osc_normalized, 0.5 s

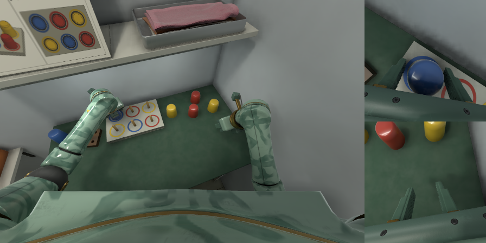R 420 -180 101, 39 15 -91, 35 -94 0, 40. L 524 358 50, 39 32 -86, 63 -77 0, 70. Base. Head 0 58. Camera 120 0 605, 53 0 -85, 0 -100 0

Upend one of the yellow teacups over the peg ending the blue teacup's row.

[0.000, 0.000, 0.000, 0.000, 0.000, 0.000, 0.27, -0.015, -0.012, 0.029, 0.000, 0.000, 0.000, -0.28, 0.000, 0.000, 0.000, 0.000, 0.000]
